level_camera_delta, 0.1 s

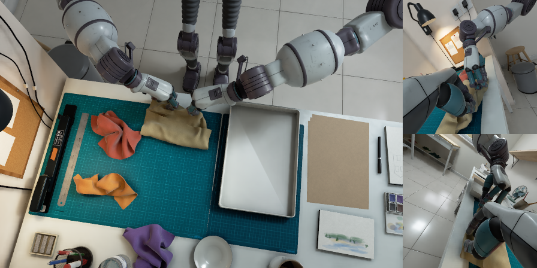R -133 1016 437, 2 100 -1, 95 -2 -31, 17, tips 23 42 151, 30 77 153, 6 82 153. L -6 979 395, -28 96 0, 93 27 25, 0, tips 20 -49 154, 30 -60 154, 6 -62 155. Base. Camera 1038, 1 96 29, 100 -1 0

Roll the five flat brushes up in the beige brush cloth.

R498501501500500500495t500503499i500497500m500498500 L500500500t503484495i499507498m501504497 B500500500
